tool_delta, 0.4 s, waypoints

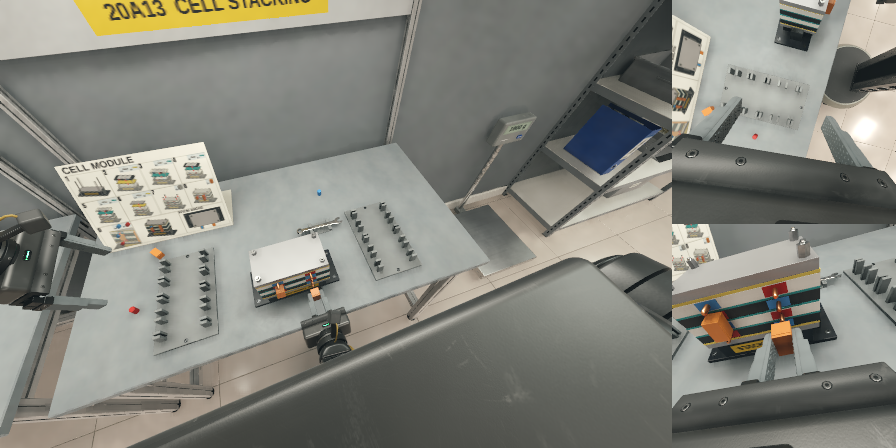R -53 655 229, -31 34 89, 94 -1 33, 21. L -445 427 190, 32 92 22, 36 9 -93, 100. Base. Camera 1599, 0 81 59, 100 0 0

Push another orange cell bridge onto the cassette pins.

R495500511500499500479 L500500500 B500500500
